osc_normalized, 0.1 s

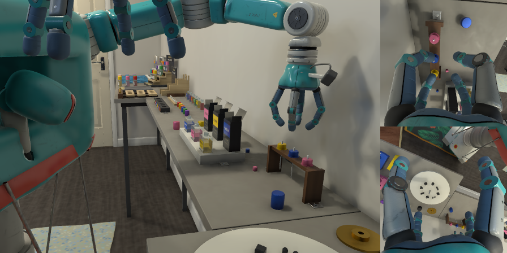R 296 -141 323, 0 0 -100, 0 100 0, 126, tips 0 -73 123, 72 0 123, 0 72 123, -72 0 123. L 556 247 165, -1 0 -100, -35 -94 0, 45, tips 0 30 123, 28 0 123, 0 -28 123, -28 0 123. Base. Camera 424 -423 321, -14 96 -25, 99 15 1

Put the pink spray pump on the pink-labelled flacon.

[0.000, 0.000, 0.000, 0.000, 0.000, 0.000, -1.00, 0.000, 0.000, 0.000, 0.000, 0.000, 0.000, 0.000, 0.000, 0.000, 0.000, 0.000, 0.000, 0.061, -0.029, -0.034, 0.002, 0.011, -0.015, 0.26, 0.000, 0.000, 0.000, 0.000, 0.000, 0.000, 0.000, 0.000, 0.000, 0.000, 0.000, 0.000, 0.000, 0.000, 0.000]
